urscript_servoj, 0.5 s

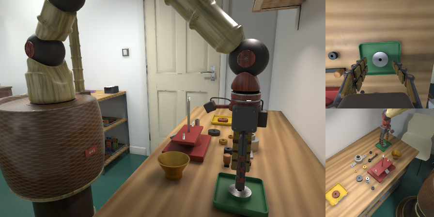R joints 3 41 28 65 1 46 -7, 732 -28 68, 0 1 -100, 7 -100 -1, 73. Torso joints 263. Base. Camera 755 -520 346, -42 88 -23, 91 42 -3
servoj([0.0439, 0.7079, 0.4933, 1.1357, 0.0088, 0.7977, -0.1229])
rq_move(114)
set_torso([0.263])
set_base([0.000, 0.000, 0.0000])

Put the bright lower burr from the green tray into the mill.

servoj([0.0447, 0.7644, 0.5015, 1.1065, 0.0083, 0.7658, -0.1236])
rq_move(168)
set_base([0.000, 0.000, 0.0002])
